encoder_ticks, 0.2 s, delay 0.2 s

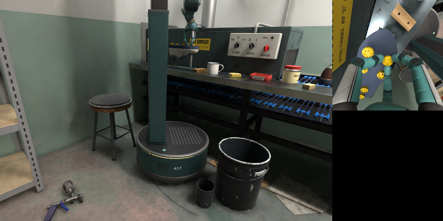R joints -84 0 97 -30 -71 -129, 164 339 884, -1 0 -100, -80 -60 1, 22, tips 0 -19 152, 17 10 152, -17 10 152. Torso joints 823. Base. Camera -197 -1219 910, 11 93 -35, 99 -11 3
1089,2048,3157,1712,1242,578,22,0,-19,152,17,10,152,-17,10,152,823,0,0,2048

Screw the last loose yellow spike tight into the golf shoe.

1059,2171,3003,1604,869,1131,7,0,-17,151,13,8,150,-13,8,150,823,0,0,2048
